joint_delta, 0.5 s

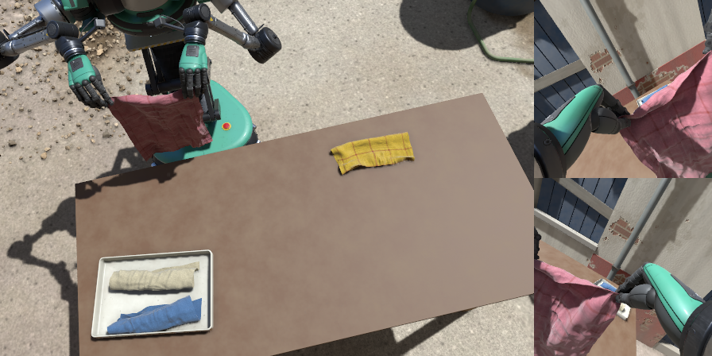R joints 92 65 -56 133 53 -69 65, 503 -128 1175, 49 25 -83, 84 9 53, 0, tips 15 42 126, 22 53 126, 4 47 126, -13 47 122, -28 49 109. L joints 55 30 -23 134 29 -91 42, 508 91 1141, 48 -26 -84, -85 10 -52, 0, tips 15 -38 126, 20 -52 126, 4 -51 126, -13 -46 122, -27 -49 109. Torso joints 229. Base. Camera 1298 234 2154, -42 2 -91, 20 98 -7

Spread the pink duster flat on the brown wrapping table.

R501521515538515486516500t502519493i499491497m500496498r500501500l500500500 L471511504545494487515500t501481493i499511496m500504498l500500500 B500500500
